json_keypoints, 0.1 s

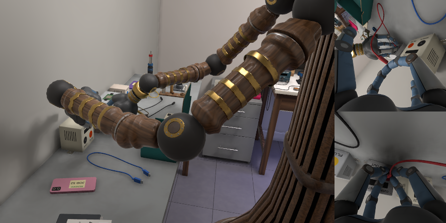R 764 -118 845, 67 3 -74, 31 90 31, 18, tips 0 -20 179, 15 6 176, -6 18 177, -17 -10 177. L 744 41 974, -3 -82 -57, 2 57 -82, 0, tips 0 6 163, 121 0 174, 0 -8 163, -121 0 175. Base. Camera 330 1024 1465, 13 -90 -42, -99 -16 5
{"right": {"points": [683.5, -121.5, 934.3, 757.7, -135.3, 839.1, 769.6, -101.0, 851.0], "thumb": [0.0, -19.9, 178.9], "index": [15.1, 6.0, 176.3], "middle": [-6.2, 18.0, 177.0], "ring": [-17.4, -9.6, 177.2]}, "left": {"points": [747.2, 139.0, 1042.4, 744.0, 46.4, 965.5, 743.6, 35.0, 981.9], "thumb": [0.0, 6.4, 163.0], "index": [120.6, -0.1, 174.5], "middle": [-0.4, -7.9, 163.2], "ring": [-120.5, 0.0, 174.7]}, "base": [0.0, 0.0, 0.000]}

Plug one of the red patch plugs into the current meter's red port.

{"right": {"points": [679.0, -121.8, 945.0, 750.6, -139.3, 847.3, 765.9, -96.8, 862.5], "thumb": [0.0, -23.9, 178.4], "index": [22.5, 1.9, 178.0], "middle": [-1.0, 23.6, 177.9], "ring": [-29.1, 0.1, 178.8]}, "left": {"points": [747.3, 139.1, 1042.4, 744.1, 46.5, 965.5, 743.6, 35.1, 981.9], "thumb": [0.0, -9.6, 148.5], "index": [121.0, -0.1, 174.2], "middle": [0.6, 18.1, 137.7], "ring": [-120.9, 0.0, 174.4]}}
